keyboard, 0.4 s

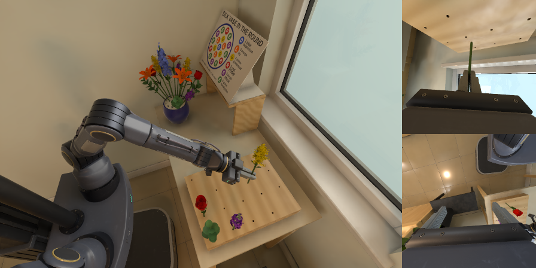R -156 398 -113, 0 100 0, -20 0 98, 110. L 158 670 331, 84 52 -11, 16 -6 99, 5. Base. Camera 806, -4 77 63, 100 6 0

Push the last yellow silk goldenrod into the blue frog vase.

L> a67 r18 w65 i2 q8 x5
